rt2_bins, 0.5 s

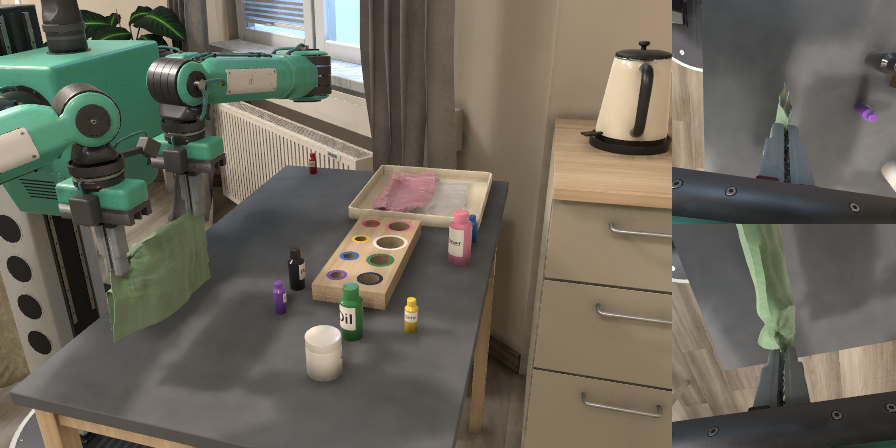R 390 -384 973, 1 0 -100, 100 -3 1, 3. L 393 -176 973, 0 0 -100, 100 -3 0, 2. Base. Camera 916 -997 1355, -29 87 -41, 95 30 -4

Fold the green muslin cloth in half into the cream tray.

0 128 128 129 128 128 128 243 128 128 129 128 128 128 249 128 128 128
